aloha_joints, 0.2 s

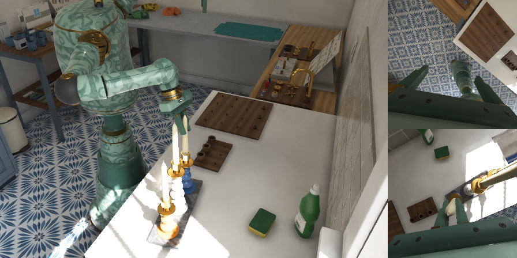R joints 75 93 -70 116 -137 98 32, 383 -515 304, 30 -23 -93, -60 -80 0, 16. L joints 133 42 -116 77 161 -124 74, 482 307 493, 1 0 -100, 0 -100 0, 110. Torso joints 512. Base. Camera 391 -1401 945, 2 81 -59, 100 -2 1
[2.321, 0.730, -2.020, 1.346, 2.812, -2.161, 1.296, 1.00, 1.300, 1.619, -1.225, 2.025, -2.399, 1.707, 0.555, 0.14, 0.512, 0.000, 0.000, 0.000]

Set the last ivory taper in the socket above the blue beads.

[2.322, 0.730, -2.020, 1.347, 2.812, -2.161, 1.296, 1.00, 1.291, 1.620, -1.234, 2.031, -2.400, 1.688, 0.572, 0.11, 0.512, 0.000, 0.000, 0.000]
